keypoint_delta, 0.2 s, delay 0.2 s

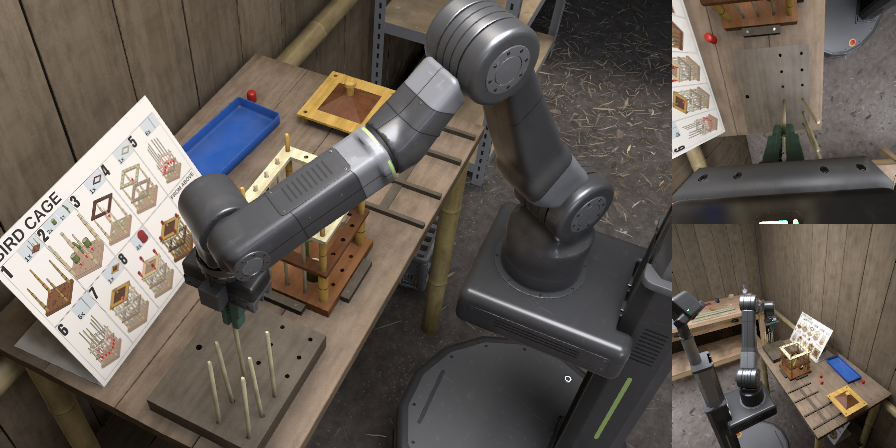R -144 892 617, 0 100 0, 89 0 -45, 6. Base. Camera 1081, 0 75 67, 100 0 0

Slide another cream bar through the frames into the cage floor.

R502427503505500498496500503 B500500500
